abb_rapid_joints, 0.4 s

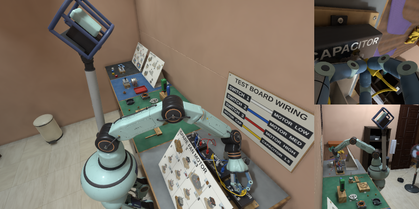R joints 19 51 72 -55 58 119, 530 -379 78, -15 -71 -69, -16 -67 72, 5, tips 0 -9 141, 11 3 143, -11 4 143. Torso joints 277. Base. Camera 101 -639 899, 18 78 -59, 95 -29 -9
MoveAbsJ [18.8,50.7,72.4,-54.5,57.8,118.7], vmax, fine, tool0;
g_MoveTo 5.4;
Set_thumb [0.0,-8.6,141.4];
Set_index [11.3,3.4,142.7];
Set_middle [-11.0,3.8,142.7];
Set_torso [276.8];
Set_base [0.0,0.0,0.0];

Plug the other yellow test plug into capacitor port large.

MoveAbsJ [21.4,48.6,71.3,-44.9,55.1,108.7], vmax, fine, tool0;
g_MoveTo 20.3;
Set_thumb [0.0,-14.4,146.2];
Set_index [16.5,9.6,146.8];
Set_middle [-17.0,10.0,146.8];
